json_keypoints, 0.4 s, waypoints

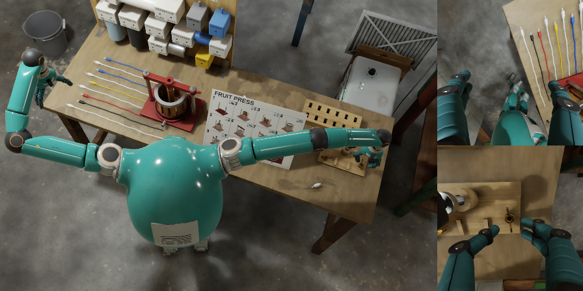R 83 -850 70, -1 -4 -100, -38 -92 4, 36, tips 0 -27 146, 12 26 146, -12 26 147. L 361 470 315, 1 0 -100, 64 -77 1, 126, tips 0 75 145, 12 -74 147, -12 -74 147. Base. Camera -621 -98 1771, 44 -5 -90, -7 -100 3
{"right": {"points": [84.5, -846.0, 190.3, 93.9, -824.5, 69.4, 72.4, -876.0, 71.5], "thumb": [0.0, -26.9, 145.6], "index": [11.5, 25.9, 146.5], "middle": [-11.5, 25.9, 146.7]}, "left": {"points": [359.1, 469.8, 434.9, 407.6, 413.6, 315.6, 313.8, 525.5, 314.2], "thumb": [0.0, 75.1, 145.4], "index": [11.5, -74.0, 146.6], "middle": [-11.5, -74.0, 146.6]}, "base": [0.0, 0.0, 0.000]}

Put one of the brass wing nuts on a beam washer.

{"right": {"points": [85.8, -848.5, 146.4, 94.9, -827.0, 25.4, 73.5, -878.4, 27.5], "thumb": [0.0, -26.8, 146.0], "index": [11.5, 25.5, 146.2], "middle": [-11.5, 26.4, 146.2]}, "left": {"points": [359.3, 469.6, 435.0, 407.8, 413.4, 315.7, 313.9, 525.3, 314.3]}, "base": [0.0, -0.1, 0.000]}
